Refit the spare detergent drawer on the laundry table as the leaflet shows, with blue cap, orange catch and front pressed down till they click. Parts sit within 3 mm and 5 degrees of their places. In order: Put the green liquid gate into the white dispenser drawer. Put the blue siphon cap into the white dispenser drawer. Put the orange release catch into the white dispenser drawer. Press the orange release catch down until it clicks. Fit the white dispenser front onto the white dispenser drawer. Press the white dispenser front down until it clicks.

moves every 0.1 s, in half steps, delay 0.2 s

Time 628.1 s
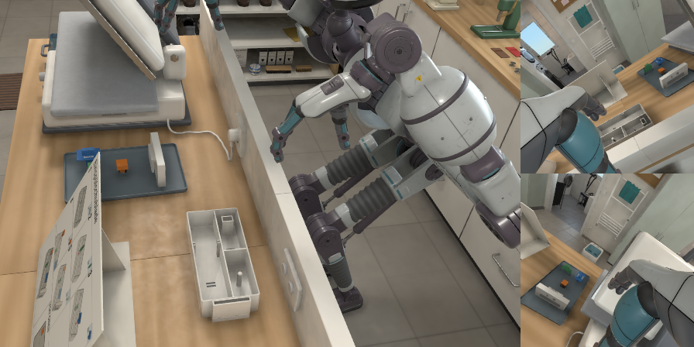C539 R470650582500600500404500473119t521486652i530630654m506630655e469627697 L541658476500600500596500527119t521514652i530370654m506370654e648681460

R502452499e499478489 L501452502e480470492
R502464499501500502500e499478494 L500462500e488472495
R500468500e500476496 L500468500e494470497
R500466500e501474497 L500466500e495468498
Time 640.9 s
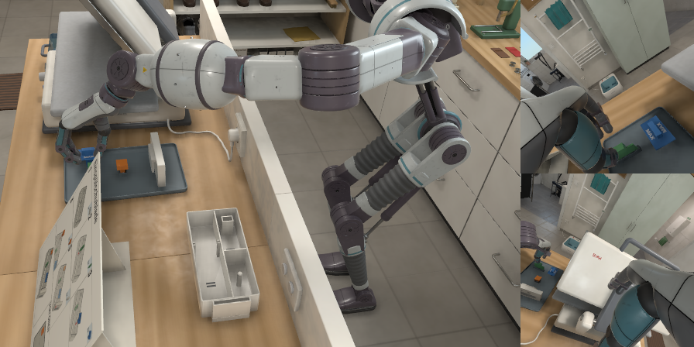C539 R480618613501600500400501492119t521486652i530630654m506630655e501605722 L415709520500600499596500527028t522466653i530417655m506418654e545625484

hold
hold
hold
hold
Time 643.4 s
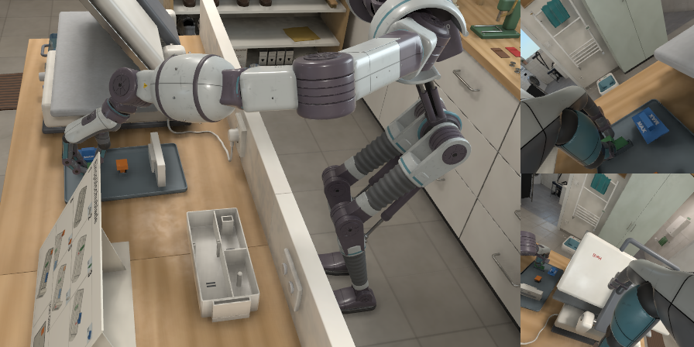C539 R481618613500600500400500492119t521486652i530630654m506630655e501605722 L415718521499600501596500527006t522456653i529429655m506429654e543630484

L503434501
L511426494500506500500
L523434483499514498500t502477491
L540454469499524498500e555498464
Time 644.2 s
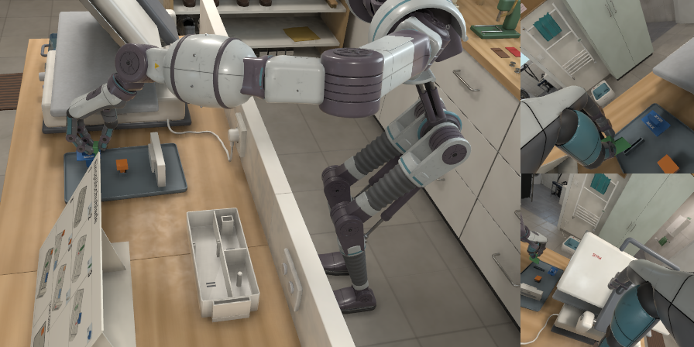C539 R480618613501600500400501492119t521486652i530630654m506630655e501606722 L424698515501600500599499510006t522456653i530430655m506429654e556624477

L562504455501538497500e564530466
L561502456501538497500
L561502456501538497500
L562502455501538497500
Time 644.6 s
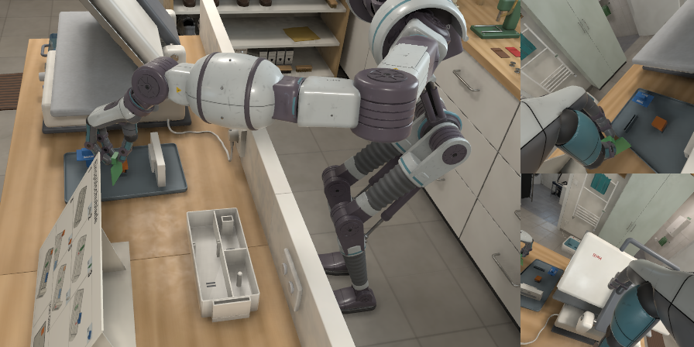C539 R481618613501600500400500492119t521486652i530630654m506630655e501605722 L437697506501600499598499481006t522456653i530430655m506429654e571630468

L561502454501538497500t503477492i499517494m500508497
L561502454500538496500
L562502455500538496500
L562502455500538496500t503478492i499516493
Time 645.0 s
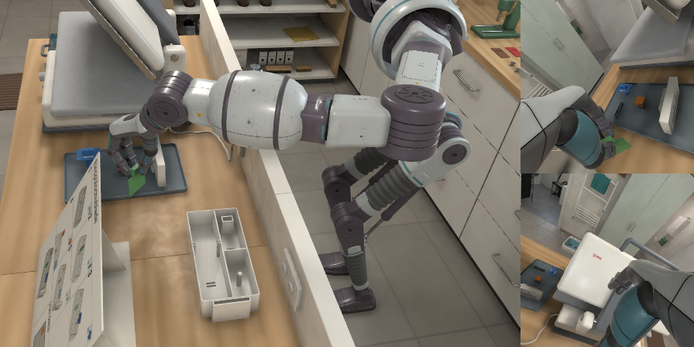C539 R481618613500600500400500492119t521486652i530630654m506630655e501605722 L451697496501600498589498454006t522456653i530430655m506429654e583635463

L562504455500538496500t503480493i499514494m500507497
L562502455501538497500t503481494
L562502455501538497500t502482494i498513495
L561502454500538496500
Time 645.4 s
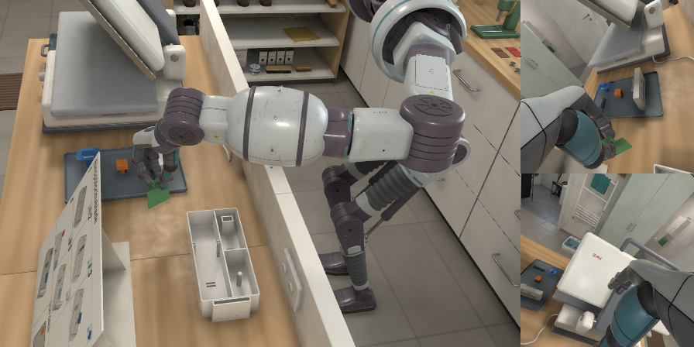C539 R481618613500600500400500492119t521486652i530630654m506630655e501605722 L464697487502600497572497431006t522456653i531430655m506429655e591638461

L561500456500538496500
L561500456500538496500
L561504456499538494500
L556514461499534494500
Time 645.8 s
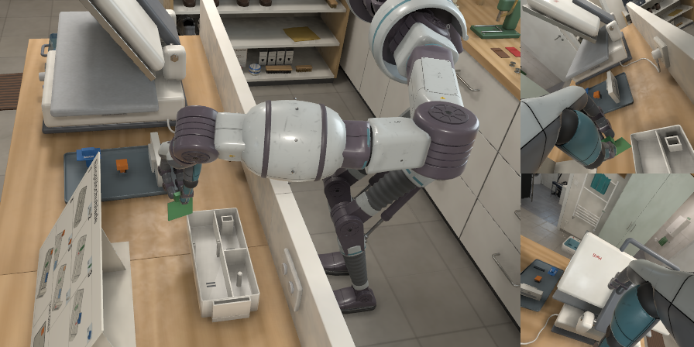C539 R481618613500600500400500492119t521486652i530630654m506630655e501605722 L478697477501600497549497413006t522456653i529430655m506429654e597640460

L547522466500528496500
L532526476498520496500
L516524487498510496500
L506514494
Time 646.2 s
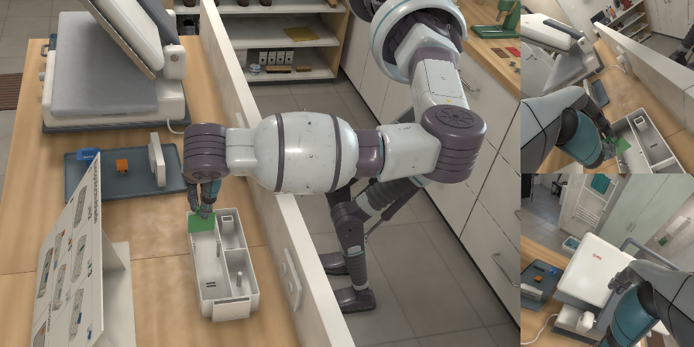C539 R481618613500600500400500492119t521486652i530630654m506630655e501605722 L490699469501600496526496404006t522456653i529430655m506429654e601641459

L502504499
hold
hold
hold
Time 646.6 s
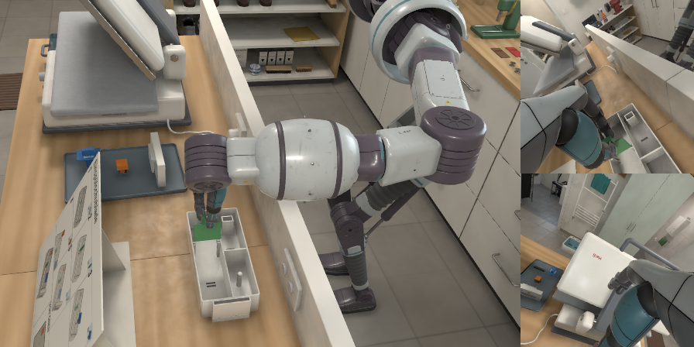C539 R480618613500600500400500492119t521486652i530630654m506630655e501605722 L492702467502600495522495402006t522456653i529430655m506429654e601642459

L499502498504502503500
L499504498508502502500
L499506498510500502500
L499506498508498502500
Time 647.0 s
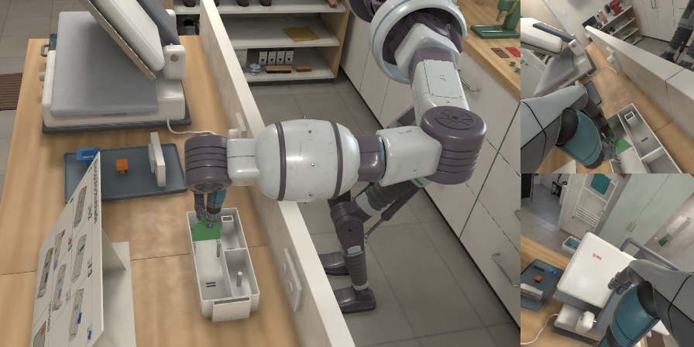C539 R481618613500600500400500492119t521486652i530630654m506630655e501605722 L492703467501600497521497402006t522456653i529430655m506429654e601642459

L500508500
L501510502
L501510502
L500512500
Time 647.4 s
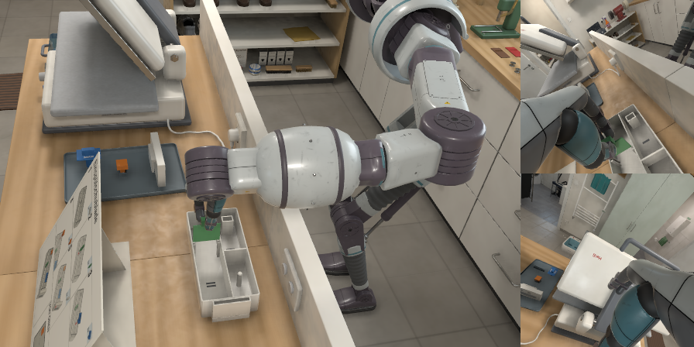C539 R481618613500600500400500492119t521486652i530630654m506630655e501605722 L492704467500600502522502402006t522456653i529430655m506429654e601642459

L500512500
L500512500
L500510500e500508500
L500510500
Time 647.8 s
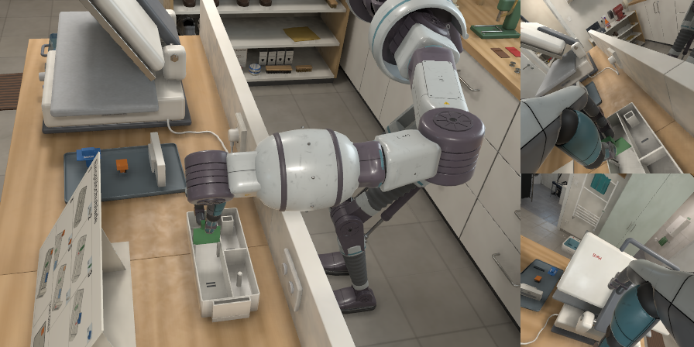C539 R480618613500600500400500492119t521486652i530630654m506630655e501605722 L492707467500600502522502402006t522456653i529430655m506429654e601643459

L502510499
L500510500
L500512500
L500512500
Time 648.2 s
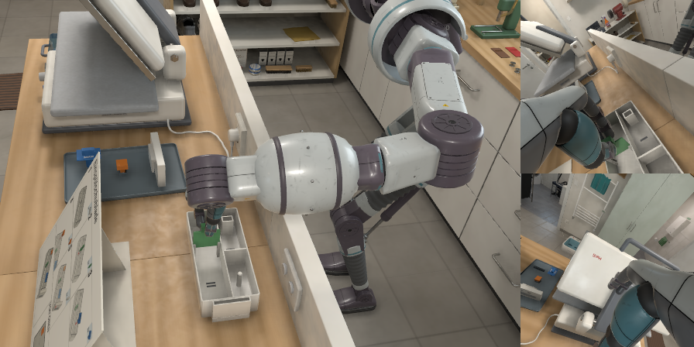C539 R481618613500600500400500492119t521486652i530630654m506630655e501606722 L492709467500600502522502402006t522456653i529430655m506429654e601644459

L500512500
L500512500
L500510500
L500510500
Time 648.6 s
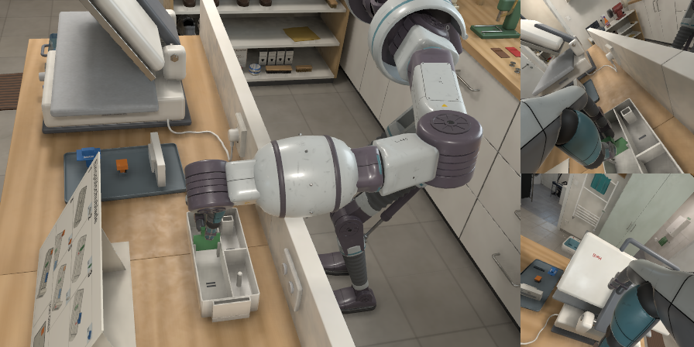C539 R481618613500600500400500492119t521486652i530630654m506630655e501606722 L492712467500600502522502402006t522456653i529430655m506429654e600644459

L500512500
L500512500
L500512500
L500510500
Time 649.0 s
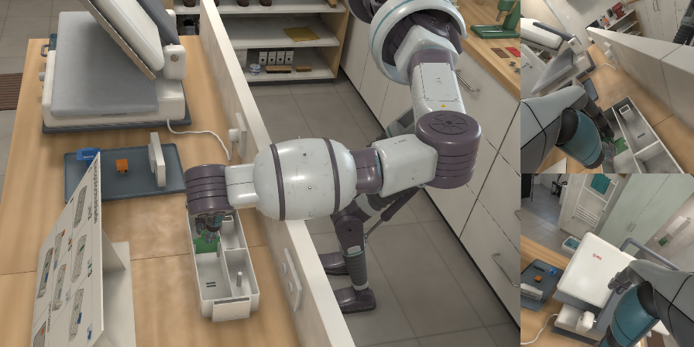C539 R481618613500600500400500492119t521486652i530630654m506630655e501606722 L492714467500600502522502402006t522456653i529430655m506429654e600644459

L500510500
L500512500
L500512500
L500510500
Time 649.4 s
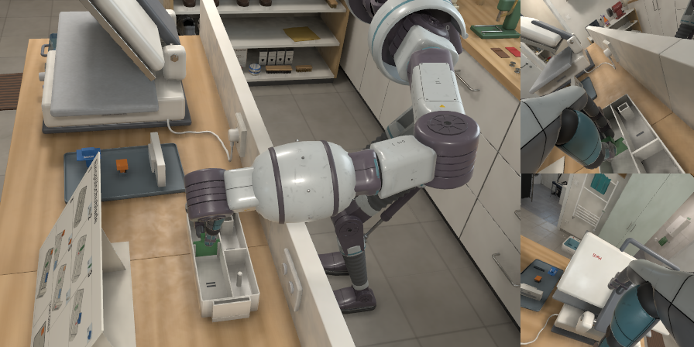C539 R481618613500600500400500492119t521486652i530630654m506630655e501606722 L492717467500600502522502402006t522456653i529430655m506429654e600645459

hold
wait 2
Lt502486496i500511496m500505498
L501502497t501495499i500504499m500502499
L501500497t500501500i500499500m500499500
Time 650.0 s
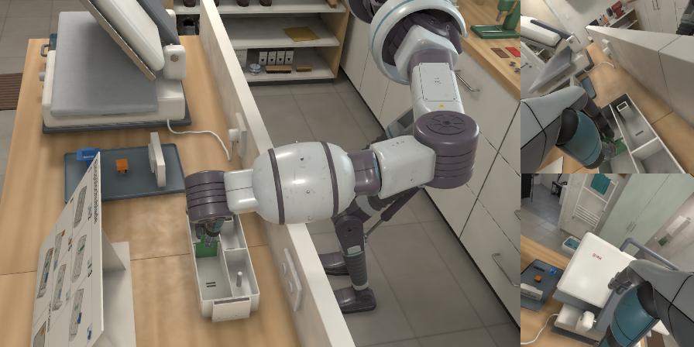C539 R481618613500600500400500492119t521486652i530630654m506630655e501606722 L492718467500600502522502402006t522456653i529430655m506429654e600645459

L500498500
L500492500i500499500m500499500
L498482501i500501500m500501500
L497466504t500501500i500499500m500499500
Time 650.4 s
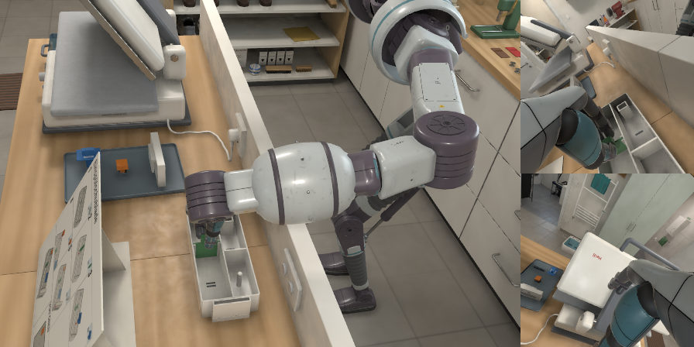C539 R480618613500600500400500492119t521486652i530630654m506630655e501606722 L492717467500600502522502402010t521459653i529428655m505428655e600645459

L493454508t500505499i500495499m500494499
L474462523t500510500i500488499m500490500
Re498500501 L451476544i500490500e460492506
L433492561t500504500i500495500
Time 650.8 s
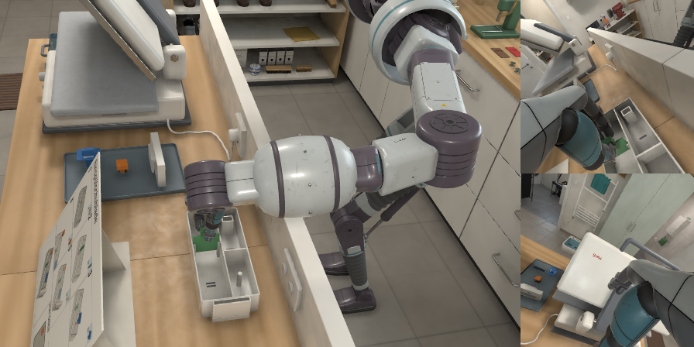C539 R481618613500600500400500492119t521486652i530630654m506630655e501606722 L491711468500600502522502402013t521460653i529427655m505426654e600644459

L420502570
L417502574500498500500t500499500
L418500576499498503500
L418500576499498503500
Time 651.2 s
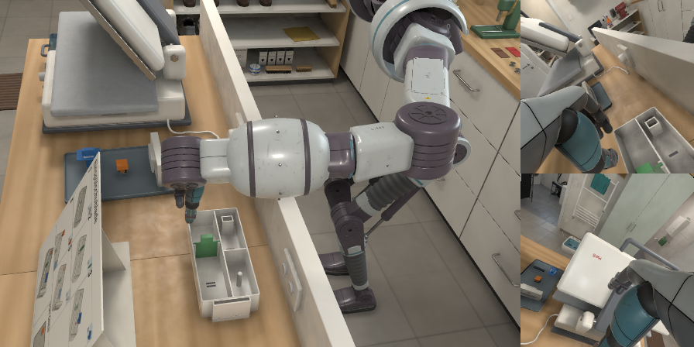C539 R481618613500600500400500492119t521486652i530630654m506630655e501606722 L478708480501600502522502402029t521467653i529418654m505418655e588641462

L418500576
L418502576499498503500
L417502574i501500500
L417502574
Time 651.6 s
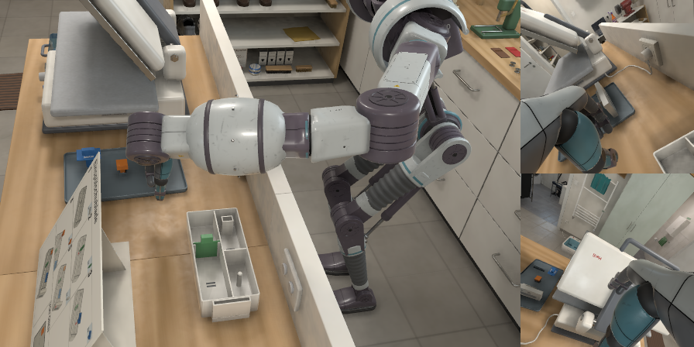C539 R481618613500600500400500492119t521486652i530630654m506630655e501606722 L459708497501600501523501403028t521467653i529418654m505418655e570638468

L417500574499498503500e420504545
L420500575
L420502575499498503500
L417500574
